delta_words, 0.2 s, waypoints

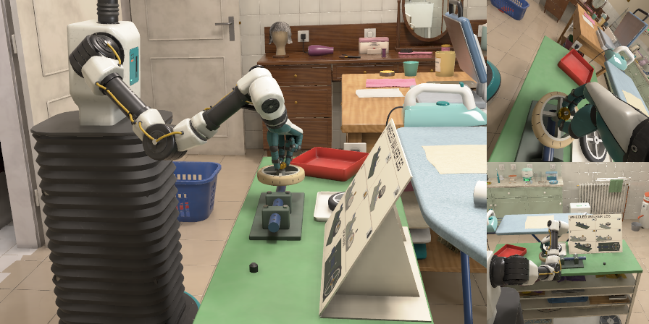R 78 475 1575, 0 100 0, 45 0 89, 26, tips 16 25 125, 24 66 126, 6 66 125, -10 41 59, -21 40 53. Base. Camera 588, -1 29 96, 100 4 0

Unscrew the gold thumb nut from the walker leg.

R right 1 tipaway 0 open 14t498494500i500508499m501507500r500499505l500500506 B500501500
